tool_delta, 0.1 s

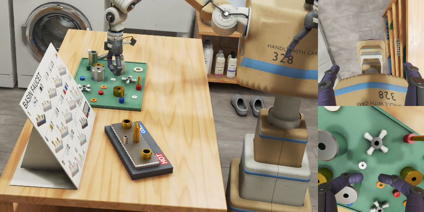R -108 900 1862, 1 100 -3, 40 -3 -91, 27, tips 0 -22 130, 0 21 131. L 522 624 1507, 0 100 0, -99 0 13, 126, tips 0 75 146, 0 -74 147. Base. Camera 1810, 4 48 87, 100 -8 0

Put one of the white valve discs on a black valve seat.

R504484508501500499499t500501500i500500500 L500500500500500500500
